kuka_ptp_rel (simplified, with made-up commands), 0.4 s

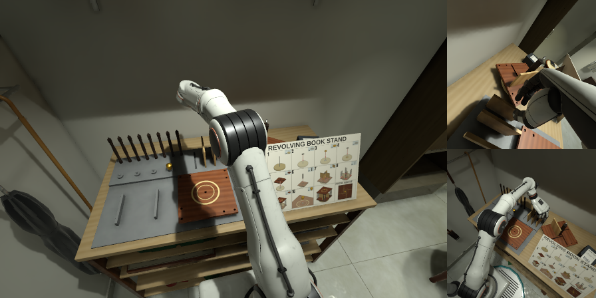R joints -12 41 67 -67 100 79, 732 4 980, 0 -1 -100, 0 -100 1, 22, tips 21 45 176, 34 88 178, 9 88 178, -14 57 94, -30 55 85. Torso joints 495. Base. Camera 24 141 1568, 72 -14 -67, -19 -98 0

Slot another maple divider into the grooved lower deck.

PTP_REL {A1 -0.15, A2 0.50, A3 1.48, A4 0.11, A5 -1.57, A6 2.01}
GRIP(21.6)
